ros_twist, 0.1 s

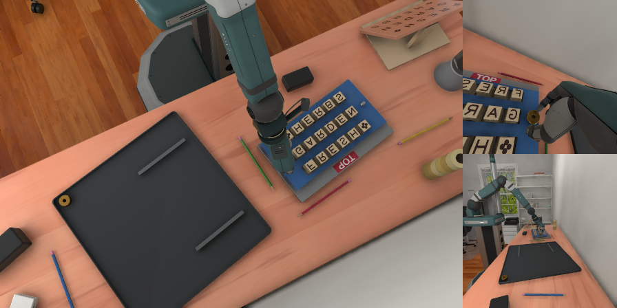R -24 604 834, -25 -14 -96, 26 94 -21, 21, tips 15 22 124, 15 72 126, 6 43 74. Base. Camera 208 768 1849, -10 -22 -97, -90 44 0

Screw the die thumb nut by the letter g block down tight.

twist: {linear: {x: 0.002, y: 0.000, z: 0.012}, angular: {x: -0.72, y: -0.38, z: 0.90}}
gripper: {position: 0.020}
thumb: {thumb_x: 0.000, thumb_y: 0.000, thumb_z: 0.000}
index: {index_x: 0.000, index_y: 0.000, index_z: 0.000}
middle: {middle_x: 0.000, middle_y: 0.000, middle_z: 0.000}
cmd_vel: {linear: {x: 0.000, y: 0.000}, angular: {z: 0.00}}
